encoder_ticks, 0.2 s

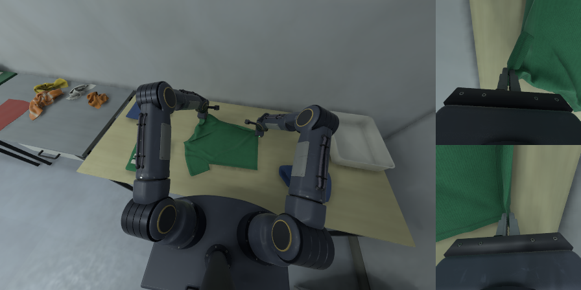R joints 3 71 3 70 -63 24 -37, 672 -169 35, 42 -2 -91, 91 -6 42, 4. L joints -2 63 -6 70 -34 19 -68, 706 181 117, 50 -3 -86, -86 6 -50, 3. Torso joints 578. Base. Head 8 58. Camera 43 10 817, 52 7 -85, 14 -99 0
2077,2859,2079,2845,1327,2317,1627,4,2020,2768,1982,2840,1659,2270,1270,3,578,0,0,2048,2140,2707

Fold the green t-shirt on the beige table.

2074,2844,2058,2878,1312,2287,1649,2,1997,2755,1954,2881,1657,2244,1302,0,578,9,12,2042,2140,2707
